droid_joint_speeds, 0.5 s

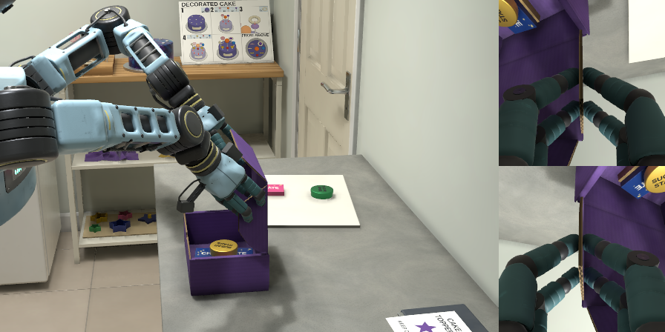R joints 128 46 -126 115 -95 39 129, 545 -106 175, 55 35 -76, -55 83 -1, 0, tips 19 -7 130, 19 6 130, -19 7 130, -19 -6 130. L joints 125 50 -120 124 -109 52 151, 521 121 176, 62 -22 -76, 36 93 2, 0, tips 19 6 131, 19 -7 130, -19 -6 131, -19 7 131. Torso joints 695. Base. Camera 507 -1280 679, 3 94 -34, 100 -3 0

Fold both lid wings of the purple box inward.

[-0.12, -0.11, 0.19, 0.05, -0.27, 0.36, 0.64, 1.00, 0.000, 0.000, 0.000, 0.000, 0.000, 0.000, 0.000, 0.000, 0.000, 0.000, 0.000, 0.000, -0.33, -0.14, 0.38, -0.03, -0.16, 0.51, 0.43, 1.00, 0.000, 0.000, 0.000, 0.000, 0.000, 0.000, 0.000, 0.000, 0.000, 0.000, 0.000, 0.000, -0.001, 0.000, 0.000, 0.000]
